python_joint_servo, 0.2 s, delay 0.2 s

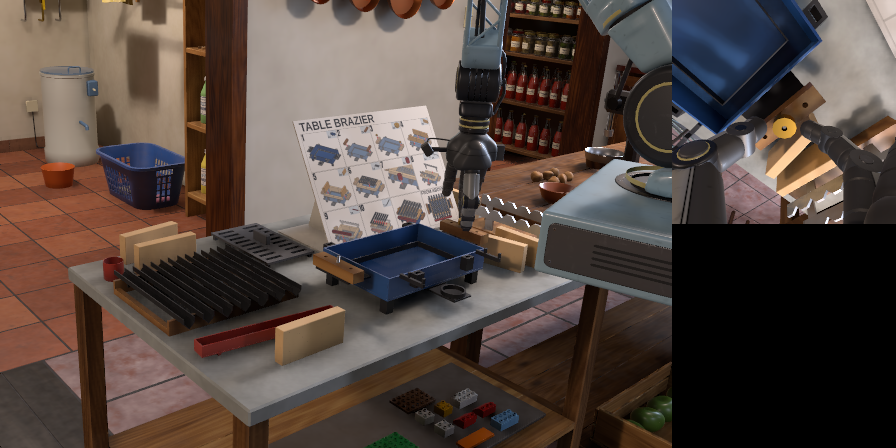R joints 15 38 -23 125 35 24 -6, 483 -304 111, -2 -1 -100, 49 -87 0, 37, tips 0 -32 176, 30 125 157, 0 29 178, -30 124 157. Torso joints 629. Base. Camera -73 1109 599, 49 -80 -33, -84 -54 5
arm.servo_j([0.270, 0.670, -0.406, 2.174, 0.604, 0.414, -0.096])
arm.gripper.move(0.037)
arm.move_thumb(0.000, -0.032, 0.176)
arm.move_index(0.030, 0.125, 0.157)
arm.move_middle(0.000, 0.029, 0.178)
arm.move_ring(-0.030, 0.124, 0.157)
torso.move(0.629)
base.move(0.000, 0.000, 0.000)

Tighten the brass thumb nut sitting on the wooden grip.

arm.servo_j([0.459, 0.635, -0.186, 2.175, 0.290, 0.361, -0.716])
